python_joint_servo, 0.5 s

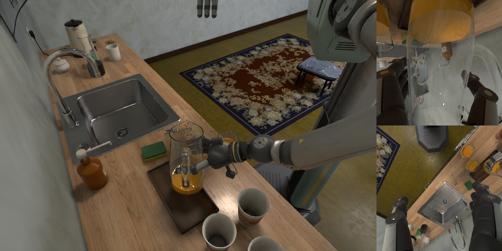R joints 145 -7 -116 79 -70 59 83, 480 80 495, 0 0 -100, 0 100 0, 126, tips 0 -75 145, 23 74 147, 0 74 147, -23 74 147. L joints 18 96 -81 120 41 -19 -28, 481 477 166, 91 -1 -41, 10 98 20, 102, tips 0 59 146, 23 -64 147, 0 -61 146, -23 -57 147. Torso joints 915. Camera 350 888 716, 20 -70 -69, -97 -24 -5
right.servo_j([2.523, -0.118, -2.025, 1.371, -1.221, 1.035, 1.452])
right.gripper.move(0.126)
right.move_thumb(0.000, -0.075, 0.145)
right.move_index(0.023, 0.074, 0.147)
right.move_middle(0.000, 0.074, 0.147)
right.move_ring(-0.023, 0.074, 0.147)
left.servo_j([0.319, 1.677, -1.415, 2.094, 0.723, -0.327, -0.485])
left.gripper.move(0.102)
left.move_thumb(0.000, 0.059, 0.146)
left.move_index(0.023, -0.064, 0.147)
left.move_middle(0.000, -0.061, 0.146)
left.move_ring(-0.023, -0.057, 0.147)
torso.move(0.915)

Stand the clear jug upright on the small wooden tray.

right.servo_j([2.523, -0.114, -2.021, 1.377, -1.221, 1.032, 1.455])
left.servo_j([0.337, 1.577, -1.397, 2.015, 0.770, -0.448, -0.281])
left.gripper.move(0.087)
left.move_thumb(0.000, 0.024, 0.144)
left.move_index(0.023, -0.043, 0.149)
left.move_middle(0.000, -0.038, 0.148)
left.move_ring(-0.023, -0.036, 0.147)
